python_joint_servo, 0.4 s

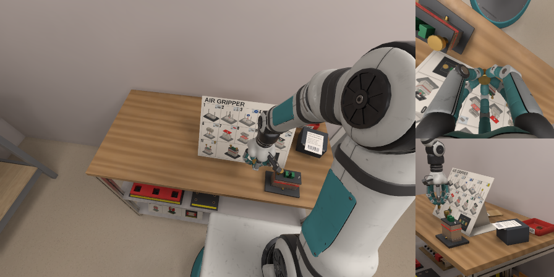R joints -11 15 135 1 30 -58, 422 71 151, 0 1 -100, 39 92 1, 20, tips 0 -17 147, 16 -5 146, 11 14 146, -11 15 146, -18 -5 146. Torso joints 782. Base. Camera 13 199 867, 56 9 -82, 16 -99 0
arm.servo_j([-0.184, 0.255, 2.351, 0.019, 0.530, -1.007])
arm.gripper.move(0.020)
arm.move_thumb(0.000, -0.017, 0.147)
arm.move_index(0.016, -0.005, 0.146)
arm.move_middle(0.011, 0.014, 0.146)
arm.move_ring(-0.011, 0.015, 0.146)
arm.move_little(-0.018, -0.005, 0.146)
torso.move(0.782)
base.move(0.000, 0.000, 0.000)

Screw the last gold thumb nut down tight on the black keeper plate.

arm.servo_j([0.039, 0.117, 2.373, -0.002, 0.657, -1.840])
arm.gripper.move(0.005)
arm.move_thumb(0.000, -0.002, 0.138)
arm.move_index(-0.003, 0.001, 0.133)
arm.move_middle(-0.004, -0.005, 0.132)
arm.move_ring(0.002, -0.002, 0.133)
arm.move_little(0.005, 0.001, 0.133)
